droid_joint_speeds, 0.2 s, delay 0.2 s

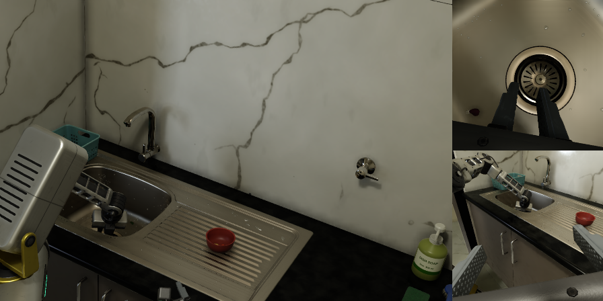R joints 42 29 -8 121 -68 83 -40, 348 -67 1080, -8 97 -22, 96 14 26, 110. L joints 22 94 -60 91 -116 65 105, 253 648 721, -16 45 -88, 99 7 -14, 24. Torso joints 315. Camera 223 -1062 2021, 21 85 -48, 98 -19 10

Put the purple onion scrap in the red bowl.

[0.00, 0.00, 0.00, 0.00, 0.00, 0.00, 0.00, 0.00, -0.01, 0.25, -0.12, 0.05, 0.61, -0.30, -0.97, 0.78, 0.000]
